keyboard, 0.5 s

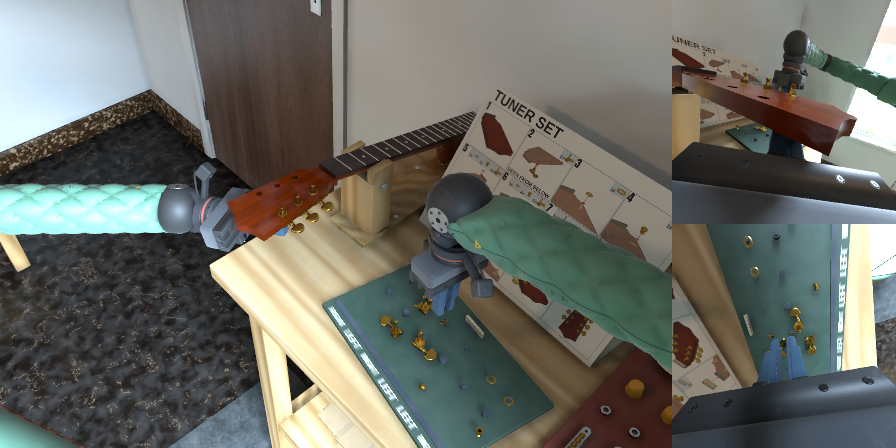R 160 784 600, 0 100 -1, -84 0 -54, 9. L -99 746 730, 91 -16 -39, -40 0 -92, 0. Base. Camera 1719, -1 71 70, 100 1 0

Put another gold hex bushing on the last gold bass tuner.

R> a111 r60 w56 q25 x9
